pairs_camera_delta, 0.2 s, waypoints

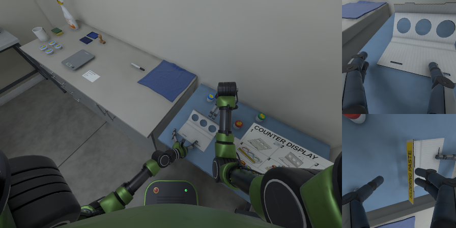R 268 -6 837, -12 63 77, -62 56 -55, 64, tips 0 -41 140, 12 40 141, -12 40 141. L 86 141 855, 32 -48 82, 90 43 -11, 126, tips 0 75 145, 12 -74 147, -12 -74 147. Base. Camera 830, 0 -51 -86

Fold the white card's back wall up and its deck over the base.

R: position x=+16 y=-4 z=+28 rotation rx=-5.3 ry=-3.8 rz=+2.3 grip=-1 thumb thumb_x=+0 thumb_y=+0 thumb_z=+0 index index_x=+0 index_y=+0 index_z=+0 middle middle_x=+0 middle_y=+0 middle_z=+0 | L: position x=-1 y=+5 z=+9 rotation rx=+0.3 ry=-2.5 rz=+1.5 thumb thumb_x=+0 thumb_y=+2 thumb_z=-2 index index_x=+0 index_y=+0 index_z=+0 middle middle_x=+0 middle_y=+0 middle_z=+0 | base forward=+0 left=+0 turn_left=+0.0
